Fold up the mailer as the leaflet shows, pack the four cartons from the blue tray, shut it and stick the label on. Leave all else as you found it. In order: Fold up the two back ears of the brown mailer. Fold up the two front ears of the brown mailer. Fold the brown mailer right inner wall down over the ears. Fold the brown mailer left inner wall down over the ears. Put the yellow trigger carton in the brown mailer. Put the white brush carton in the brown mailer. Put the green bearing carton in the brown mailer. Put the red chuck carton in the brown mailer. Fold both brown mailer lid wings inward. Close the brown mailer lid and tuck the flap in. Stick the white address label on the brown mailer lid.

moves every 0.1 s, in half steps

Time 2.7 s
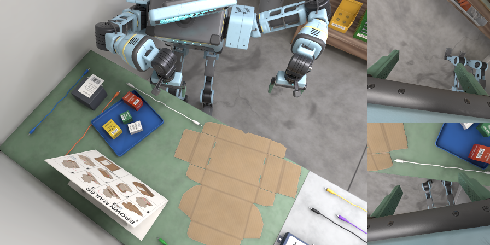C565 R474753401500600500402500521110e414716446 L600774410500600500402500520110e630723481

hold
R500494500e499508494 L500494500
R501480502e500514484 L500480500e509500498
R501462502e502508482 L500464500498500500500e513494495
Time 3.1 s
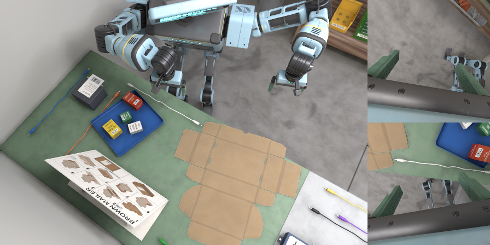C565 R474750401500600500402500520110e414718444 L600771411500600499402500520110e631723481

R500450500498500500500e506496485 L500452500e511482496
R500446500e510488490 L500444500e507474496
R500454500e512484493 L500452500e506476493
R500462500e509480496 L500462500e505476495
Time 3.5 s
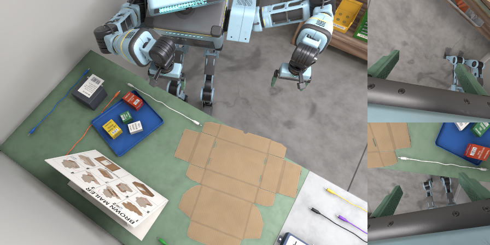C565 R474740402500600499402500520110e416715442 L600761411500600499402500520110e633718480

R500468498e507482496 L500468500e505478495
R500476498e506488493 L500474500e508482494
R500490498502500500500e504498493 L500490498502500500500e506492491
Re501506494 Le503500495
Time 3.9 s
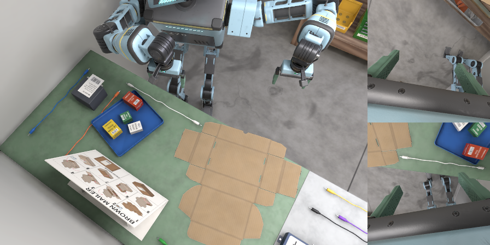C565 R474735401500600500402500521110e417712441 L600756410500600500402500520110e634715479

hold
R500498500
hold
hold
L500500500
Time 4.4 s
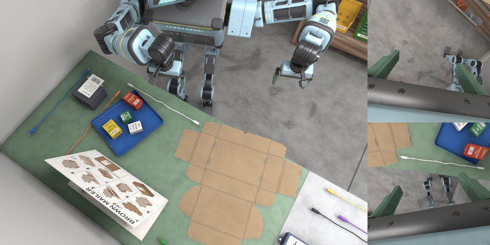C565 R474735401500600500402500521110e417713441 L600756410500600500402500520110e634715478

L498506501500498502500
L495514505501494504500e506520499
L492520506503492507500e509532496
L488528506503492507500e510538494
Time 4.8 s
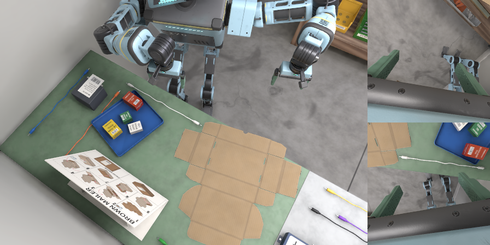C565 R474735401500600500402500521110e417713441 L599759411497600501401497517110e635719478

L481534504504490509500e510544490
L472538504506490512500e510554484
L464540504506490512500e507558479
L454542504506492510500e504562472
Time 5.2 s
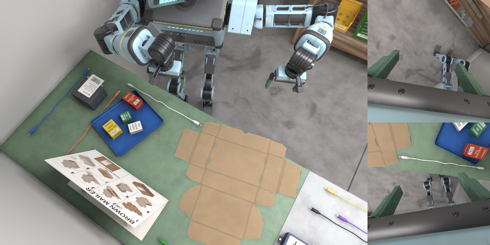C565 R474735401500600500402500521110e417714441 L593767412489599504401489509110e637730475

L444538501506494510500e500562463
L434536499506496510500
L426532499504498507500e488558446
L420526500505500503500e481550438
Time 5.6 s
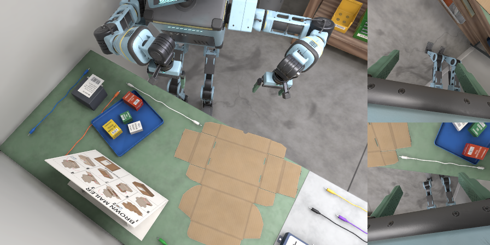C565 R474735401500600500402500521110e417713441 L580776412483598507402482505110e636743465

L416520501e474540434
L413512503500504498500e467532429
L415508505499506498500e464522432
L421502506497506495500e462510434
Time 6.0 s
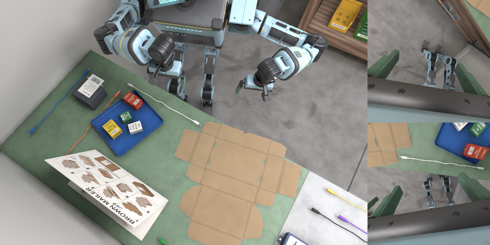C565 R474735401500600500402500521110e417713441 L561779413484598509402483507110e629750451

L428498510496506493500e456498434
L436496510494506490500e457494439
L444494510494504490500e455488445
L452494512494504490500e458486451
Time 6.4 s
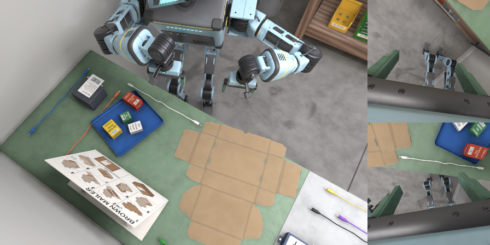C565 R474735401500600500402500521110e417714441 L549779414490599507401489511110e620749437

L461494509492504490500e468482462
L470496507492504492500e470478470
L478496505493504494500e476484478
L485498505495502495500e485488484
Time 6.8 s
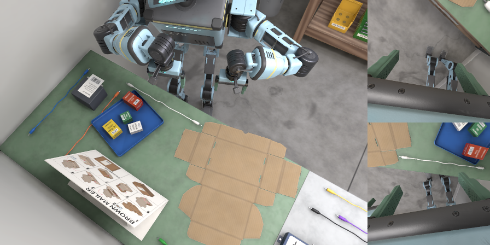C565 R474735401500600500402500521110e417713441 L540777416498600501401498515110e613745430

L491498504
hold
hold
hold
hold
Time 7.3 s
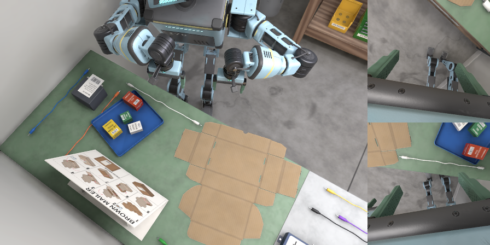C565 R474735401500600500402500521110e417713441 L539777417499600500401499515110e612744429

R502500500500500498500
R508502502499502496500
R512504503500506492500
R518504504502508490500e493496504
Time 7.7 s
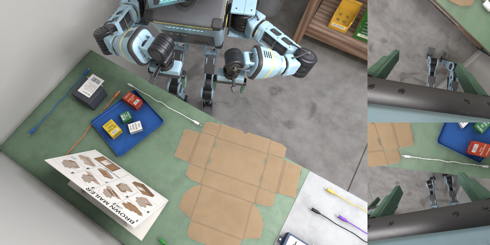C565 R476735401504600500403504523110e417714441 L539777417499600500401499515110e612744429

R521504505503508486500e493496503
R527504506502510484500e491500502
R533504510504514481500e489504502
R539502511507518477500e489502502
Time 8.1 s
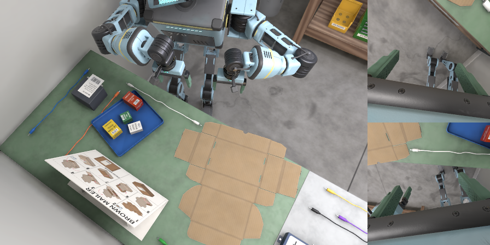C565 R481736403515599501406514530110e415714441 L539777417499600500401499515110e612744429

R542500514508520473500e487500501
R545500517511522472500e485506501
R549496519515524471500e485506503
R553490520520526468500e483506504
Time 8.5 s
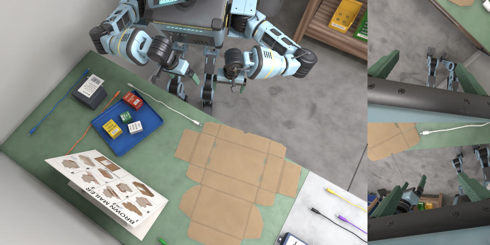C565 R493736407538592506419530550110e412715442 L539777417499600500401499515110e612744429

R554486525525530465500e481504504
R555480527529532464500e481504504
R553474527533534463500e479508503
R552470524540536462500e479510503
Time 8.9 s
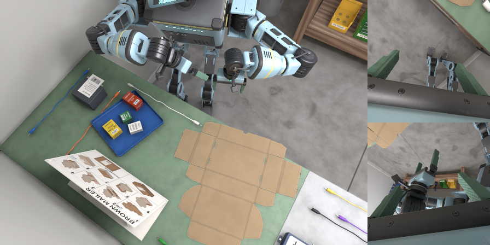C565 R505731412564576512444535575110e408715442 L539777417499600500401499515110e612744429

R550462524546538461500e478506505
R546456521552538461500e476508507
R541450518558540462500e476508507
R535448510564540463500e476510507
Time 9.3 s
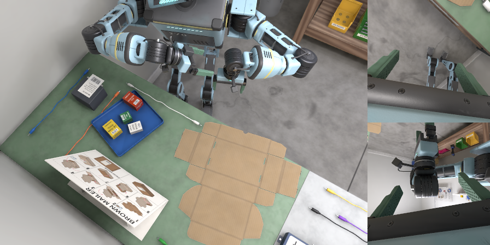C565 R514721417586549515477511597110e403717444 L539777417499600500401499515110e612744429

R528444504568540462500e476510507
R520446494575540462500e473510508
R512446484578538463500e475508509
R502452474582538464500
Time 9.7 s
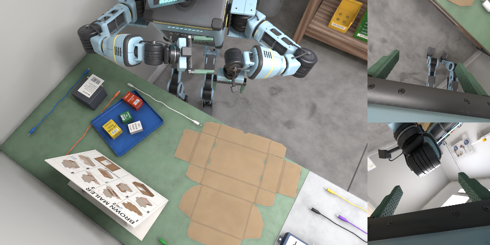C565 R518709415599516506501458591110e398718446 L539777417499600500401499515110e612744429

R492460463587538463500
R484468455589538463500
R475478447589538463500
R468492441589536463500
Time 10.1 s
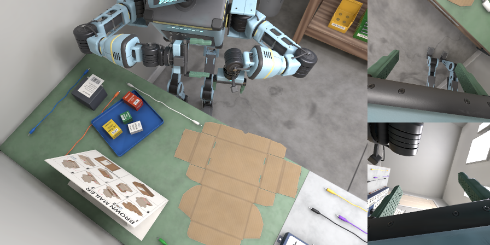C565 R514703405598492480502410544110e392721448 L539777417499600500401499515110e612744429

R459506437591536461500
R451522435591538461500
R445536438587538463500
R439552443585540462500e476510513
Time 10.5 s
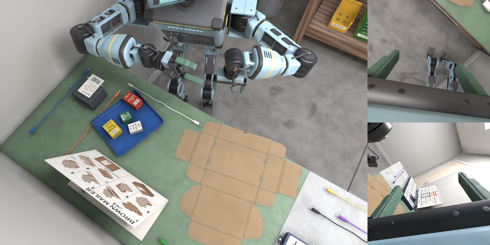C565 R503709391584490447477405481110e387723450 L539777417499600500401499515110e612744429

R436564448582542464500e476504515
R432572458578542465500e483504512
R428582467576544466500e478508513
R423590476571546469500e483506512
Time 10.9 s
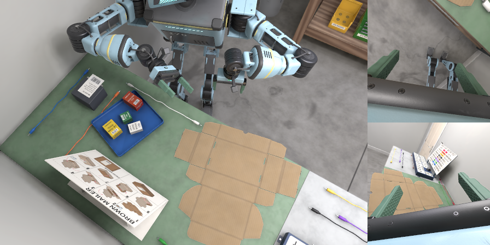C565 R488726383563509423443438446110e382725453 L539777417499600500401499515110e612744429

R425592489564546472500e480504514
R424594501560548473500e485502513
R424592511557548476500e487504511
R426588520552546481500e487504511
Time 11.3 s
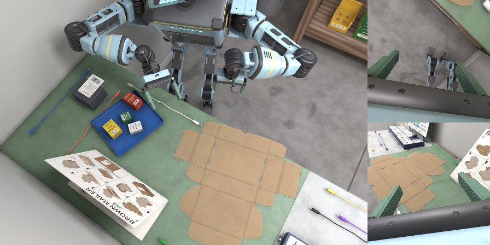C565 R471746384538536415415476452110e378727456 L539777417499600500401499515110e612744429

R428580527547546484500e485506511
R431576531542544487500e488508509
R436570537537542490500e488506509
R440562539532540493500e492500508
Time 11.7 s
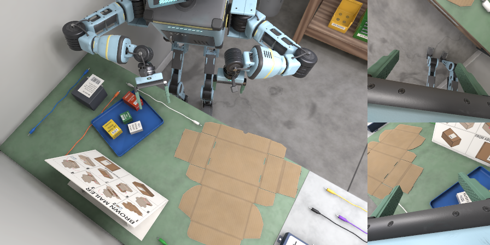C565 R457762391515558420402496478110e375728458 L539777417499600500401499515110e612744429

R445554541528536494500e492502508
R452546540523534497500e492500506
R456540539521530499500
R461532534518526500500
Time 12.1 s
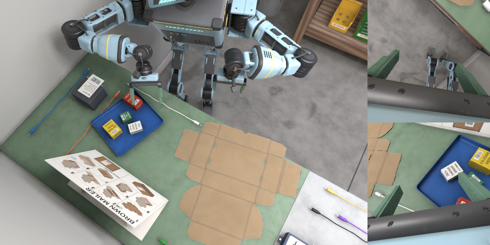C565 R446772399499571430400500502110e374729460 L539777417499600500401499515110e612744429

R469526530515522499500
R474520525510516500500
R481514520508512500500
R487508513506508501500
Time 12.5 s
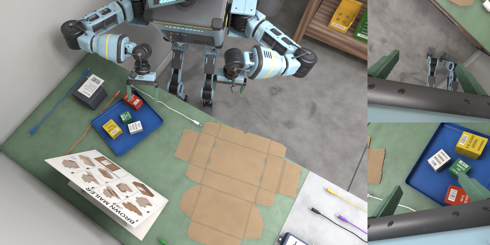C565 R442776404492576435401500513110e372730461 L539777417499600500401499515110e612744429

R494504507504504501500
R498502501502502500500
hold
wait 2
B500501500
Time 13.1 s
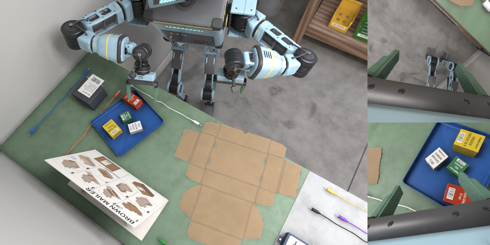C565 R441776405490577437401500515110e372730461 L539777417499600500401499515110e612744429

B501504499
B502507498
B503511496
B505515495
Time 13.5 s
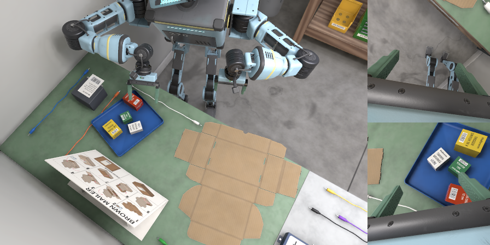C565 R442776404490577437401500515110e375730461 L541777415499600500401499515110e614744427

B506518495
B506520494
B507523493
L500500500 B508527492
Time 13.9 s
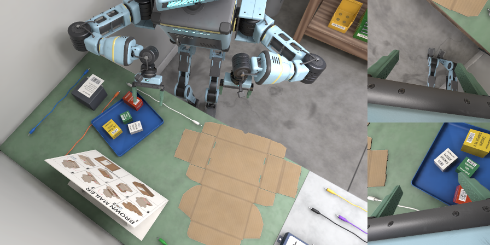C565 R448776401489577437402500517110e381730459 L547777410499600500401499517110e620744420

B508529491
B509531491
B510533490
B511535489
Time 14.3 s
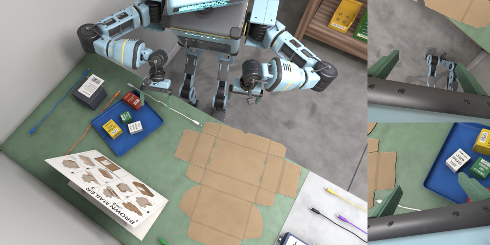C565 R456776396487577437402500520110e392730455 L555777403499600500402499519110e629744410

B511536489
B511537489
B511538489
B512539488
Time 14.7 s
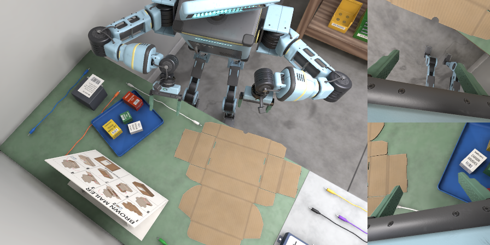C565 R466776389485577438403500523110e405730451 L565777393499600500403499523110e640744398

B512540488
B512539488
B512539488
B512538488
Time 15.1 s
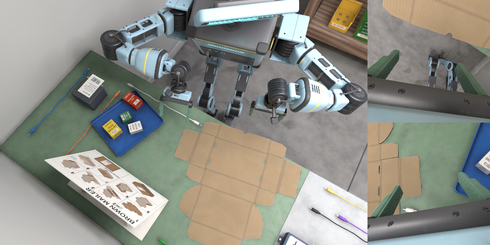C565 R477776382483577438404500526110e418730445 L576777382499600500404499526110e651744384

B511537489
B510535490
B510533490
B510531490
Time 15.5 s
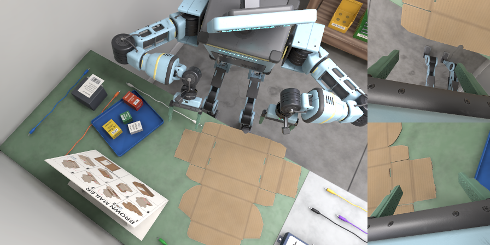C565 R488776374481577439405500530110e429730440 L587777371499600500405499530110e661744371

B509529491
B508527492
B507525493
B506522493
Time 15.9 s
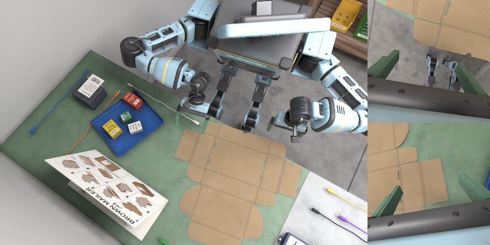C565 R495776368479577440405500532110e438730436 L594777362499600500405499532110e668744361

B505519494
B505515495
B504511497
B503508498
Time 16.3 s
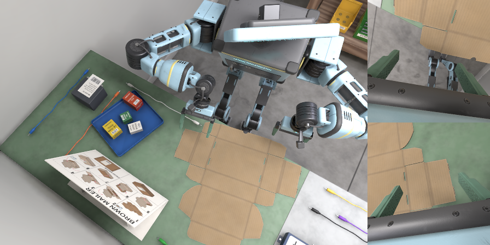C565 R499776365478577440406499534110e443730433 L598777357499600500406499534110e672744355

B501505499
hold
hold
hold
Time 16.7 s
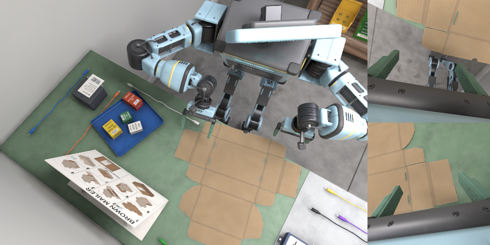C565 R500776364478577440406500534110e444730433 L599777357499600500406499534110e673744355

hold
hold
hold
hold
hold
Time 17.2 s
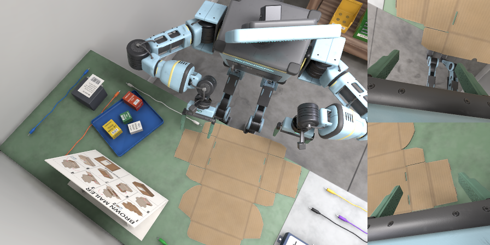C565 R500776364478577440406500534110e444730433 L599777357499600500406499534110e673744355

E488500
E462500
E428500
E398500
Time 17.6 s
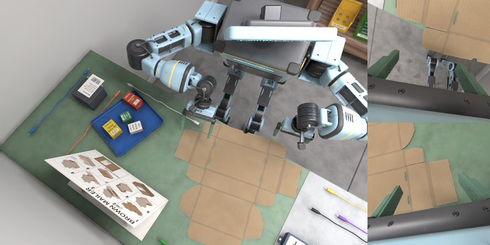C565 R500776364478577440406500534110e444730433 L599777357499600500406499534110e673744355

E382500
E383500
E402500
E435500
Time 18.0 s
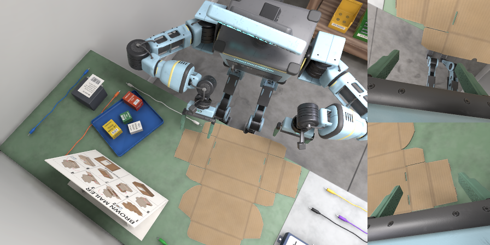C565 R500776364478577440406500534110e444730433 L599777357499600500406499534110e673744355

hold
hold
hold
hold
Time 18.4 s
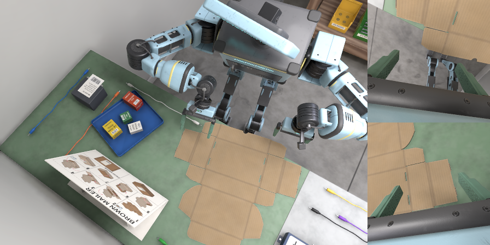C565 R500776364478577440406500534110e444730433 L599777357499600500406499534110e673744355

hold
hold
R489510478516500494460 L493508458500500500460
R479520457532500488460 L486516415497500500460
R475526445538500486460 L483520396497500500460
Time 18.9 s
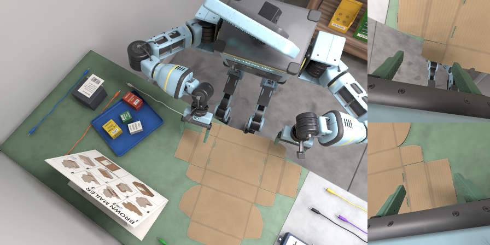C565 R497779358482586453406499534088e445730432 L597779345499600499406500534087e671746354

R476524447538500486460 L483520394497500500460
R476522450535500486460 L484520398496500501460
R476522450535500486460 L484520398496500501460e470504486
R477524451538500486460 L483518396496500501460e466500484
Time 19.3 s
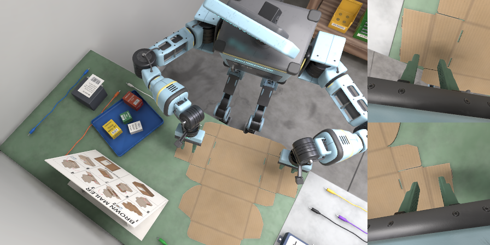C565 R493783349491596475406500534038e451733423 L594783326499600498406500534037e665748351

R478526453536500487462 L482520395496500501463e459500482
R481534456525500492500 L482528402
R482540457513502497500 L482538411496500501500
R485552463506502498500e531522471 L480558427
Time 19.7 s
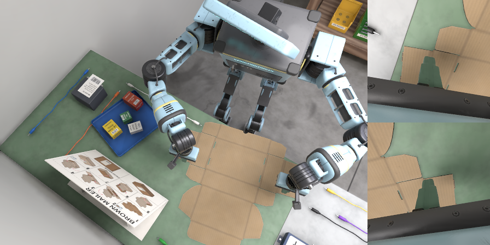C565 R488792338498600495406500534000e460737413 L591791303498600496406500534000e655749347

R490554469 L482568445
R494534481 L487548469
R498512494
hold
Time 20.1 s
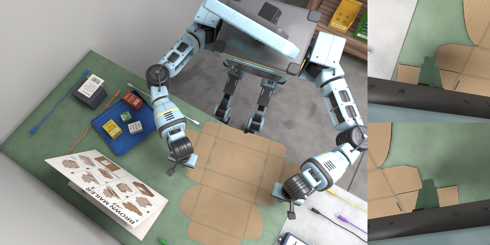C565 R487798335499600495406500534000e463740410 L588799298498600495406500534000e650752346

hold
R500524497 L503524500
R502546496 L504546499
R503544497 L503544500
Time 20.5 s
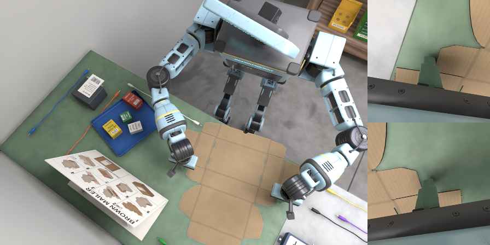C565 R487804334498600495406500534000e464743410 L589805298498600495406500534000e651755347

R503524497 L498524501
R504510499 L494510502
R509502498 L490504503
R512502495 L485504504
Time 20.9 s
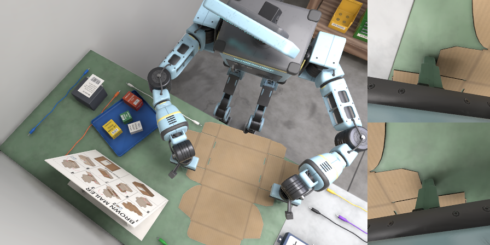C565 R489806334498600495406500534000e465745409 L588806298499600494406501533000e650756347

R512502495 L485504504
R507500496 L490502503
R503498497 L494500502
R502490499 L496492501
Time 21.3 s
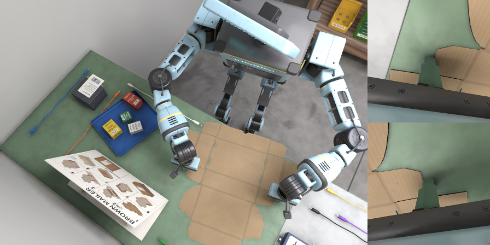C565 R489806333498600496406500534000e466745409 L587806298499600495406501534000e649756346

R500482497 L493484498
R498480488 L487480485501502502500
R497484479500502500500 L483484470501504502500
R495488473500504500500 L479486463500506500500
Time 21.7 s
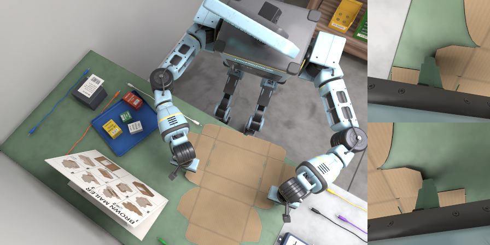C565 R489802331498600496406499535000e467744407 L585803295499600495406500535000e646755345

R495488473499506498500 L478488461500506500500
R495486475499506498500 L475486461500506503500
R496484477 L476484465500506503500
R504476480499502498500 L479476481
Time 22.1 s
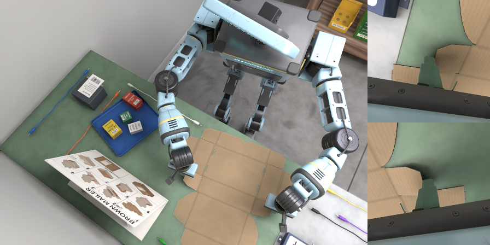C565 R487800326498600496408500538000e472743404 L581801287498600495408500539000e636752344

R511470488 L483472496
R498484501e497486503 L502484496e500488497
R479508510 L521506490500500500500e514494501
R475532508 L522532489
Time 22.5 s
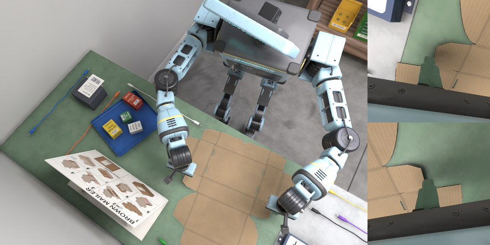C565 R485798326498600495408500539000e472741404 L583799285498600495408500539000e635750344

R487548506500500500500 L510548494
R494542502 L504544499
R498528501 L503528500
R502512499 L500512500
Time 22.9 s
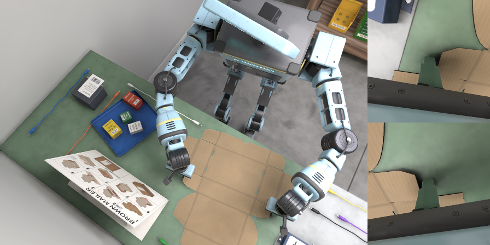C565 R484806327498600495408500539000e471745405 L583806285498600495408500539000e636754344

hold
hold
R507502496 L493502504
R515498493 L487498506
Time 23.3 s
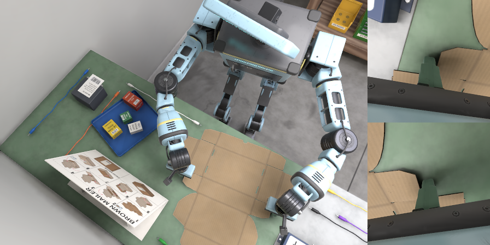C565 R484806327498600495408500539000e471746405 L583806285498600495408500539000e636754344

R516486491 L484486506
R512470492 L488470505
R515460493 L484460509
R522458492499500498500 L477458509501500504500
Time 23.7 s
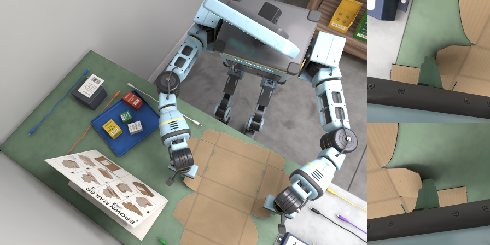C565 R488799325498600495408500539000e474743403 L580800286498600495408500539000e634752344

R529462488494500487500 L471462512507500515500
R535468486488498473500 L465466514512502527500
R540478485489498472500e490498506 L460476518512502527500
R544486481492500478500 L454484520510500521500
